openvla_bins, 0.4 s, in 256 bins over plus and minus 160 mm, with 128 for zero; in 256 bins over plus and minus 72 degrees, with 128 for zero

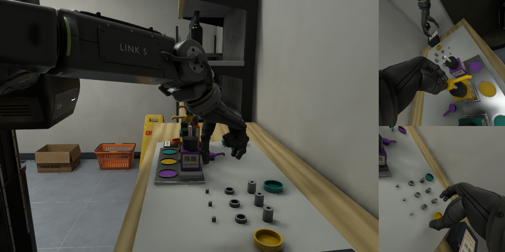R 64 58 529, 0 97 24, 88 -11 46, 59, tips 13 3 104, 20 75 105, 5 75 105, -8 33 55, -18 32 50. L -1 -46 869, 0 97 24, -36 -22 91, 1, tips 12 -33 103, 19 -46 104, 5 -47 104, -8 -34 55, -18 -33 50. Base. Camera 1217, 0 -97 -24

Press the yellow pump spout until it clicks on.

128 128 128 128 128 128 189 128 128 128 128 128 128 128 128 128 128 128 128 128 128 128 128 126 127 128 128 128 62 128 130 129 129 127 129 128 127 129 128 128 128 128 128 128 128 128 128
